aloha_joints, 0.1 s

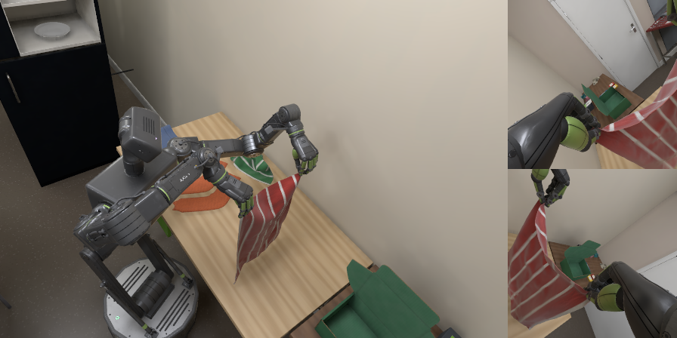R joints 142 10 -95 102 89 -81 76, 415 64 1303, 27 -10 -96, 93 26 24, 0, tips 16 49 123, 23 55 127, 4 49 124, -13 47 121, -28 49 110. L joints 79 48 -16 88 76 -101 -8, 518 335 1305, 27 -10 -96, -80 53 -28, 0, tips 15 -36 123, 21 -47 124, 4 -44 124, -12 -47 122, -27 -49 110. Torso joints 470. Base. Camera 654 -586 2217, -23 66 -72, 88 46 14
[1.379, 0.845, -0.287, 1.543, 1.326, -1.760, -0.144, 0.00, 0.015, -0.036, 0.123, 0.021, -0.047, 0.124, 0.004, -0.044, 0.124, -0.012, -0.047, 0.122, -0.027, -0.049, 0.110, 2.470, 0.173, -1.655, 1.773, 1.549, -1.407, 1.330, 0.00, 0.016, 0.049, 0.123, 0.023, 0.055, 0.127, 0.004, 0.049, 0.124, -0.013, 0.047, 0.121, -0.028, 0.049, 0.110, 0.470, 0.000, 0.000, 0.000]

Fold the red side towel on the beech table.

[1.342, 0.868, -0.265, 1.556, 1.353, -1.763, -0.147, 0.00, 0.017, -0.049, 0.118, 0.020, -0.038, 0.121, 0.004, -0.041, 0.123, -0.012, -0.047, 0.122, -0.028, -0.050, 0.110, 2.492, 0.133, -1.647, 1.792, 1.592, -1.440, 1.407, 0.00, 0.020, 0.082, 0.102, 0.018, 0.028, 0.114, 0.005, 0.040, 0.119, -0.013, 0.047, 0.121, -0.028, 0.049, 0.110, 0.470, 0.000, 0.000, 0.000]
